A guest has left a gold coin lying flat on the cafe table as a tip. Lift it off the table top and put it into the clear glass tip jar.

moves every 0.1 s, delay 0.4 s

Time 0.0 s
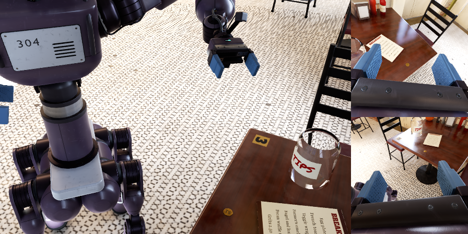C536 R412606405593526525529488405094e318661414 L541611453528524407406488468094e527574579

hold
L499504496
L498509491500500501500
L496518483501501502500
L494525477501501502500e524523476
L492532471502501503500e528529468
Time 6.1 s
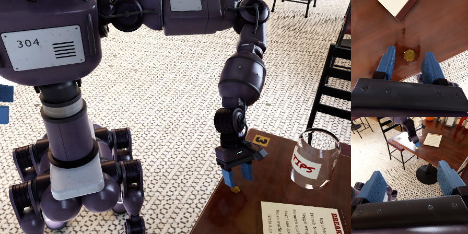C536 R412606405593526525529488405094e318661414 L545685425518591463410500456050e557597513

L500509494
L500513493
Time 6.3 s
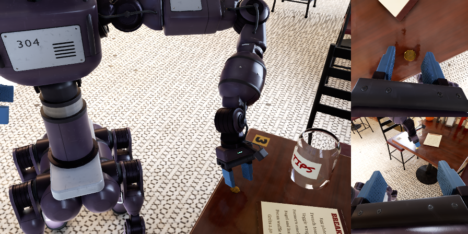C536 R412606405593526525529488405094e318661414 L545685425518591463410500456050e557597513

L501514494
L501511496
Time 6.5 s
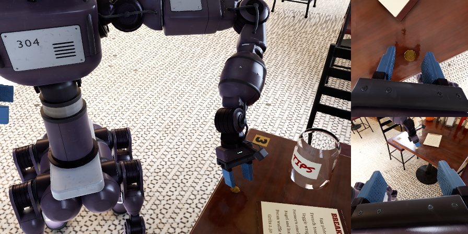C536 R412606405593526525529488405094e318661414 L545685425518591463410500456050e557597513

L500508498
L500506500
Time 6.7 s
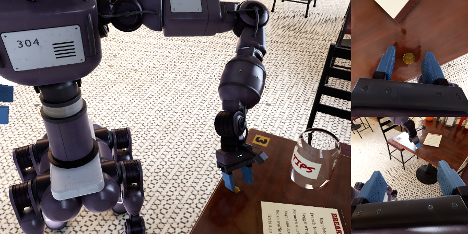C536 R412606405593526525529488405094e318661414 L545688424518591463410500456045e557599512

L499506501
L500504500
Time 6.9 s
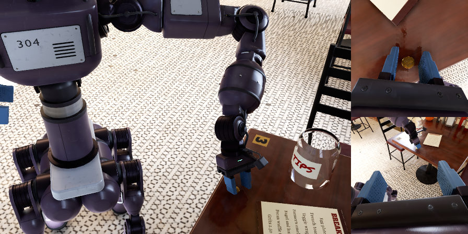C536 R412606405593526525529488405094e318661414 L545691422518591463410500456039e557603510

hold
hold
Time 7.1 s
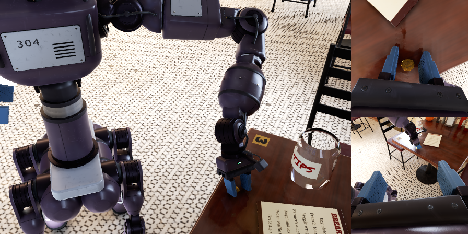C536 R412606405593526525529488405094e318661414 L545692422518591463410500456039e557604510

L500503500500500500483
hold
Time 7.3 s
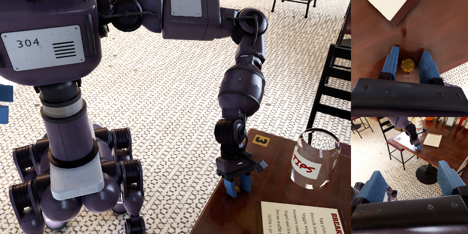C536 R412606406593526525529488405094e318661414 L545693422518591463410500456038e556604510

hold
hold
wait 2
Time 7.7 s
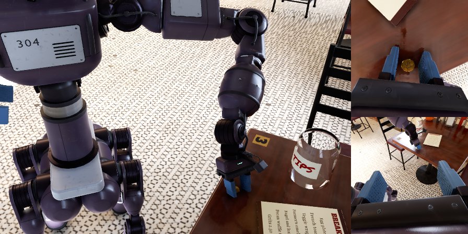C536 R412606405593526525529488405094e318661414 L545693422518591463410500456038e557604510

hold
L500503500500500500495
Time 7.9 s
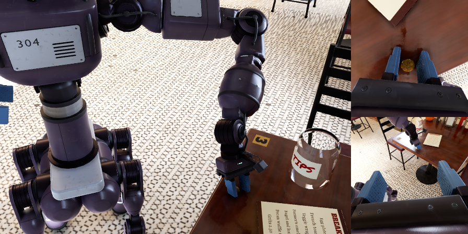C536 R412606405593526525529488405094e318661414 L545693422518591463410500456025e557604510

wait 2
L500496500
L501488500500499500500
L503476500500498500500
L506469502500496500500
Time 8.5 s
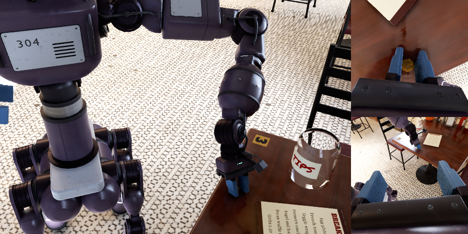C536 R412606405593526525529488405094e318661414 L545693422518591463410500456025e557604510

L512461503500492500500
L518456505500490500500
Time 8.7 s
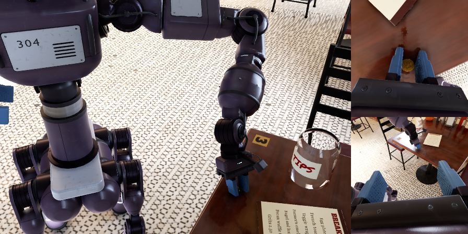C536 R412606405593526525529488405094e318661414 L545692422518591463410500456025e557604510

L524455507500489500500
L529457508500489499500
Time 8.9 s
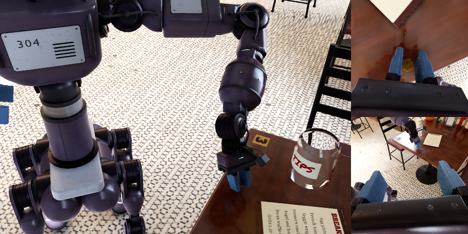C536 R412606405593526525529488405094e318661414 L546686423519591463411500454025e557600511

L532460509500489499500
L535463510499488499500
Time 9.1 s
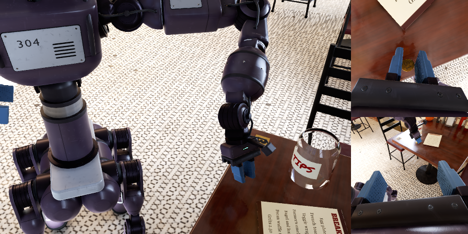C536 R412606405593526525529488405094e318661414 L549677423521591464415500448025e557594512

L538466512499488500500
L541469512500489500500
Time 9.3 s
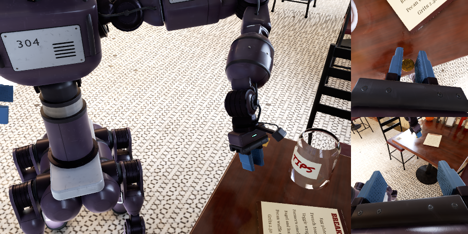C536 R412606405593526525529488405094e318661414 L555667425525591466419500441025e557585515

L544473512500489499500
L546478513500489499500
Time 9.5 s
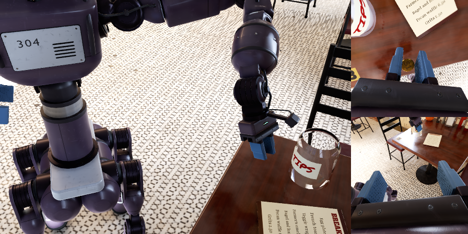C536 R412606405593526525529488405094e318661414 L564657428529590469426500433025e555573518

L547484515499489499500
L548489515499489499500
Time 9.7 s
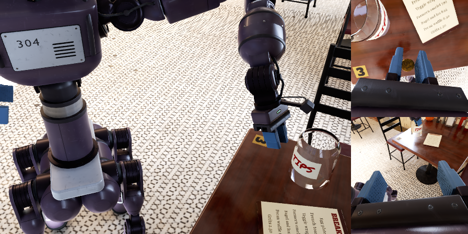C536 R412606405593526525529488405094e318661414 L573650430531591471432500427025e553567520

L543497513500490499500
L536504510500491500500
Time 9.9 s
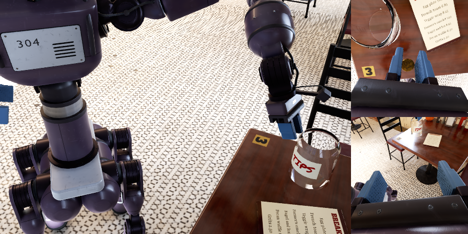C536 R412606405593526525529488405094e318661414 L582645433534590474438500421025e552564521

L525509508500493500500
L516508505500496499500
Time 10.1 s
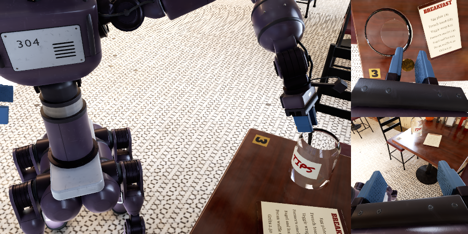C536 R412606405593526525529488405094e318661414 L590643435536590475443500418025e552563521

L507505502500498499500
hold
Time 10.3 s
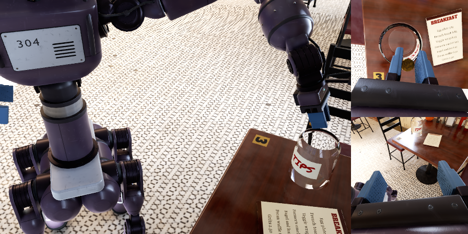C536 R412606405593526525529488405094e318661414 L601643438538590478451500413025e553565521

hold
hold
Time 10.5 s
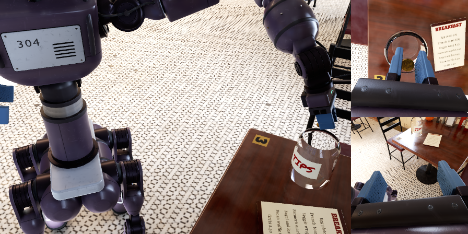C536 R412606405593526525529488405094e318661414 L604645439538590480454500411025e553566520

L497508500
L495516500
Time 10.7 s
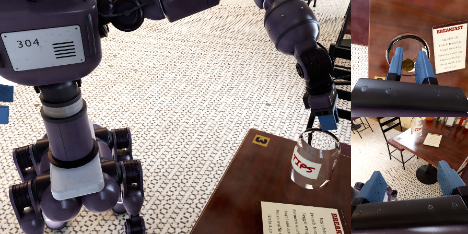C536 R412606405593526525529488405094e318661414 L605646439539590480454500411025e554568520

L494527500
L496533500
L497532500
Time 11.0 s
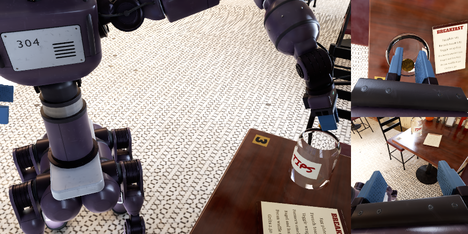C536 R412606405593526525529488405094e318661414 L605646439539590480455500411025e554568520

L499524499
L500516500
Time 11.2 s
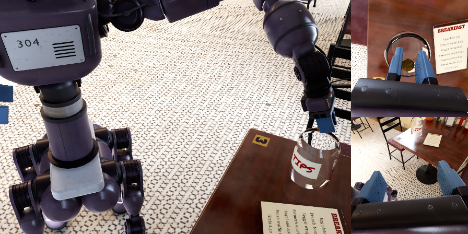C536 R412606405593526525529488405094e318661414 L604649439539590480455500411025e554569520

L500510500
L500505500
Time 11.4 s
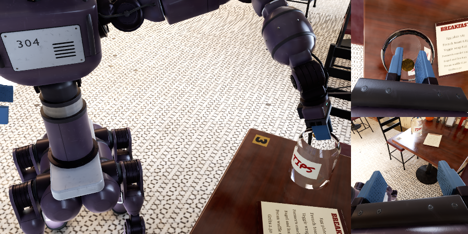C536 R412606405593526525529488405094e318661414 L603656439539590480455500411025e555573519

hold
hold
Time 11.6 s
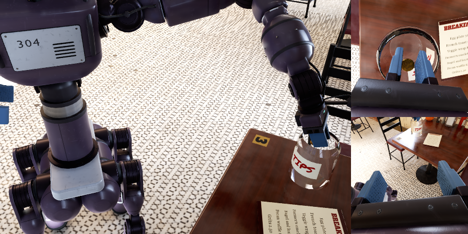C536 R412606405593526525529488405094e318661414 L603662439539590480455500411025e556578518

L500500500500500500511
hold
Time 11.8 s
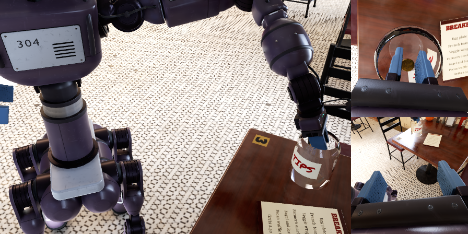C536 R412606405593526525529488405094e318661414 L603664439539590480455500411025e556579518

hold
hold
hold
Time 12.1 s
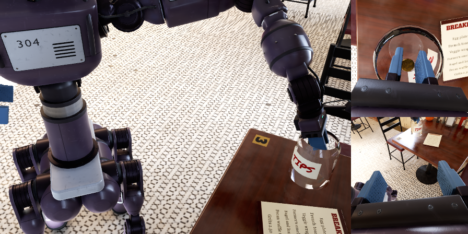C536 R412606405593526525529488405094e318661414 L603664439539590480455500411025e556579518

hold
L500499500
L499492500
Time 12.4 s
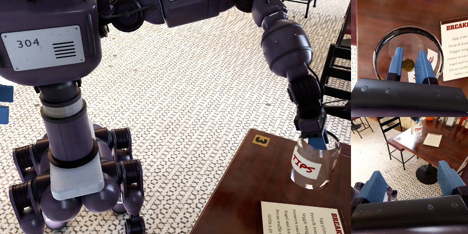C536 R412606405593526525529488405094e318661414 L603664439539590480455500411036e556579518

L499484500
L498473501
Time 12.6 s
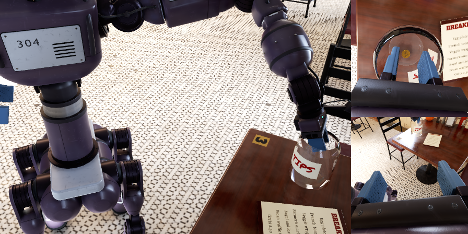C536 R412606405593526525529488405094e318661414 L603664439539590480455500411036e556579518

L496466502500500500540
L493460503500500500540
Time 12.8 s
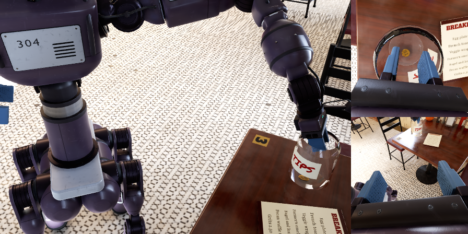C536 R412606405593526525529488405094e318661414 L603664439539590480455500411036e556579518

L489460505500500500540
L485462507500500500540
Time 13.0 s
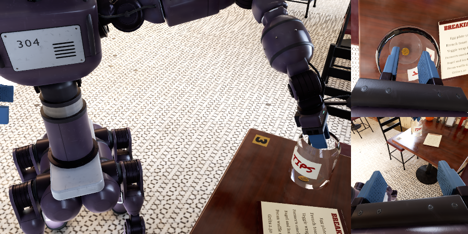C536 R412606405593526525529488405094e318661414 L603660439539590480455500411036e556577518

L483466509500500501540
L485475508500500501534
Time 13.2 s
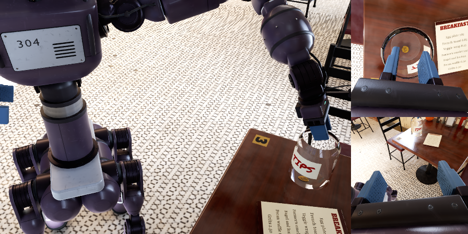C536 R412606405593526525529488405094e318661414 L601652440539590480454500411036e554571520

L488484506
L494493503
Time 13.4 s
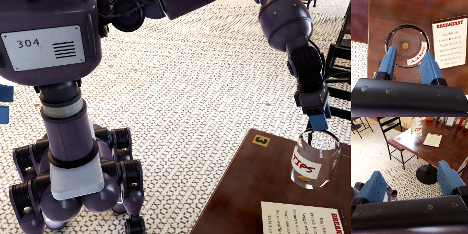C536 R412606405593526525529488405094e318661414 L598641442540589480454500411060e551559522

hold
hold
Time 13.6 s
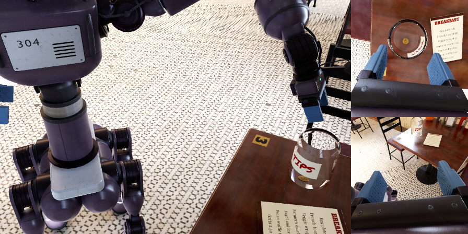C536 R412606405593526525529488405094e318661414 L594635444539590480454500411076e547553524

hold
hold
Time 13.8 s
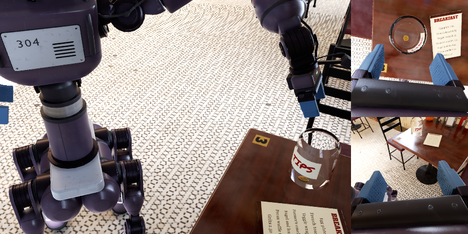C536 R412606405593526525529488405094e318661414 L593633444539590480454500411091e547551524

hold
hold
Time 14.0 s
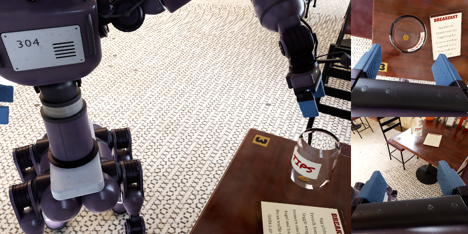C536 R412606405593526525529488405094e318661414 L593633444539590480454500411094e546550525

hold
hold
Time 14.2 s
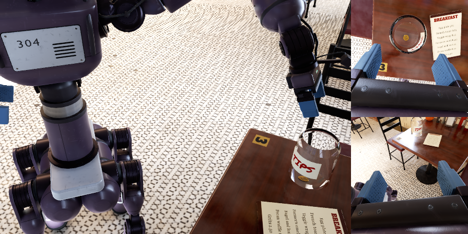C536 R412606405593526525529488405094e318661414 L593633444539590480454500411094e546550525

hold
hold
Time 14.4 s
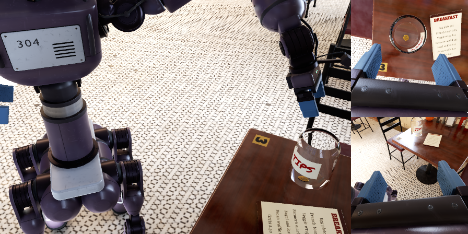C536 R412606405593526525529488405094e318661414 L593633444539590480454500411094e546550525

hold
hold
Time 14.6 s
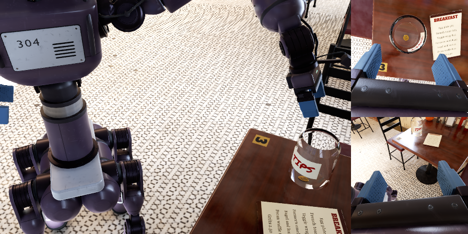C536 R412606405593526525529488405094e318661414 L593633444539590480454500411094e546550525

done
